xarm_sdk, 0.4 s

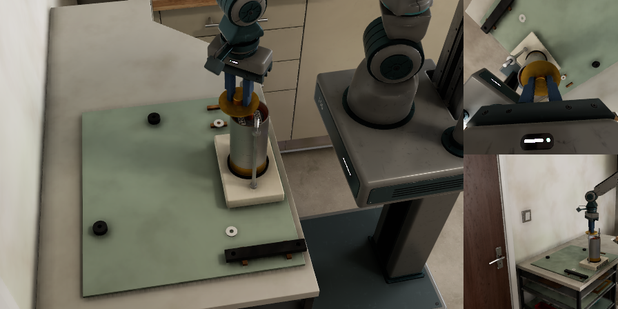R 404 77 249, 0 0 -100, 80 -60 0, 23. Base. Camera 580 893 1059, -13 -63 -76, -98 19 0
arm.set_servo_cartesian([403.9, 76.7, 249.0, 179.8, 0.1, 53.1])
arm.set_gripper_position(175)
base.move(0.0, 0.0, 0.0)

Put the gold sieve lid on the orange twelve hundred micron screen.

arm.set_servo_cartesian([382.6, 77.5, 249.0, 179.9, 0.2, 53.1])
arm.set_gripper_position(3)
base.move(-0.1, 0.0, 0.0)
